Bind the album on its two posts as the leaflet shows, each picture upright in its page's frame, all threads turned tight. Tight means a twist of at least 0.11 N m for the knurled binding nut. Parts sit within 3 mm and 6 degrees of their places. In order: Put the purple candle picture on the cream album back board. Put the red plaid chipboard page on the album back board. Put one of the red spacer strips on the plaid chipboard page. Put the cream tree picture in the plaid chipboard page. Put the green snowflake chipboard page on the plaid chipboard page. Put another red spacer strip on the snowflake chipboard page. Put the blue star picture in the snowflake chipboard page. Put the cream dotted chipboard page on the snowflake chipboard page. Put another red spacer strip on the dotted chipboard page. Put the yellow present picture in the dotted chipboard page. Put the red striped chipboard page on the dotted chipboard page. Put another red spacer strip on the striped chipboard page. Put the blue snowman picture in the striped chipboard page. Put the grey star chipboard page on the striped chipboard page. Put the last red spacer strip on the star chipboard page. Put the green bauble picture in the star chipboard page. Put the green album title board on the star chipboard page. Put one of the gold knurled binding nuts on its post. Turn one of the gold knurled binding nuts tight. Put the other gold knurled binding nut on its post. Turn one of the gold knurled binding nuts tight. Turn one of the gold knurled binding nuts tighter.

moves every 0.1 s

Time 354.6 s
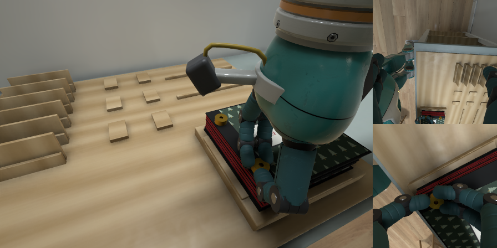C542 R522545279500600500508500600006t500486629i512506629m488513631e593498301 L405473238500600500461500592126t500575645i512426647m488426647e381434170 E478542

R501500501500511500500i500501500
R501500501500514500500e501500500
R501500501500516500500e501494502
R501500500500516500500e501490504
R501500500500516500500
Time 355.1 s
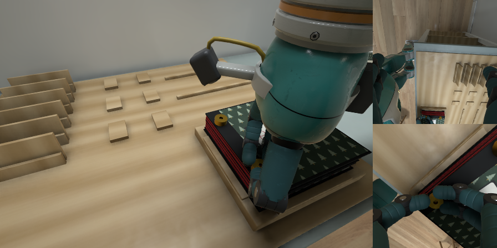C542 R522545279500600500532500595006t500486629i512506629m488513631e593497302 L405473238500600500461500592126t500575645i512426647m488426647e381434170 E478542

R501500500499515500500t500509495i500499501m500488494
R501500500499509500500
hold
R501500500500501500500
hold
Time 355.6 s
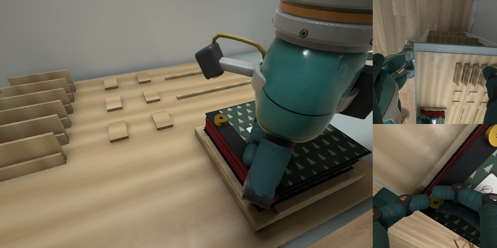C542 R522545279500600500545500589005t500486629i512505629m488512631e593498302 L405473238500600500461500592126t500575645i512426647m488426647e381434170 E478542

hold
R501499500500499500500t500507496i500501501m500491495
R501499500500498500500t500502499i500501500m500497499
R501499500500496500500t500499500m500501500
R501500500500493500500t500498500i500502500m500502500
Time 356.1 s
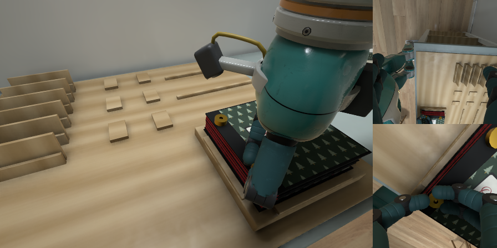C542 R522544279500600500541500591008t500485630i512505629m488514632e593497302 L405473238500600500461500592126t500575645i512426647m488426647e381434170 E478542

R501500500500485500500t500497499i500504500m500503499
R501500500500476500500t500496499i500505500m500503499
R501500499500461500500t500495500i500512501m500505499
R501500499500448500500i500513502m500502500
R501500500500443500500t500500501
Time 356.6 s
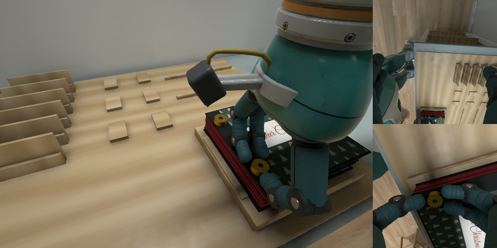C542 R522545279500600500475500597022t500479629i512517630m488518631e593493303 L405473238500600500461500592126t500575645i512426647m488426647e381434170 E478542

R501500500500442500500i500503500
R500500500500442500500t500502500i500499500
R500500500500442500500
R500500500500442500500
R501500500500442500500e499484505
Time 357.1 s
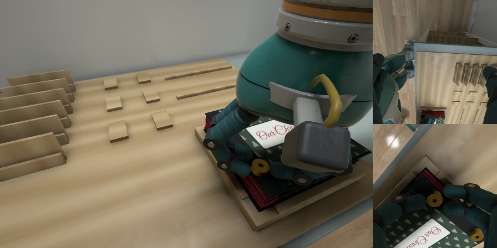C542 R522545279500600500403500523020t500481629i512518631m488518631e592486306 L405473238500600500461500592126t500575645i512426647m488426647e381434170 E478542

R501500500500442500500
R500500500500446500500
R500501500500466500500
R500500501500488501500
R500500500500498500500
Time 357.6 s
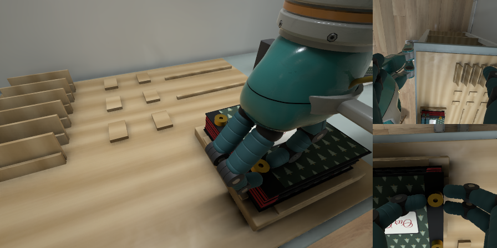C542 R523545279500600500408500461020t500481629i512518631m488518631e592481307 L405473238500600500461500592126t500575645i512426647m488426647e381434170 E478542

hold
R500500500
Rt500504500i500496500m500496500
Ri500495500m500495500
R501500500t500504500i500495500m500495500
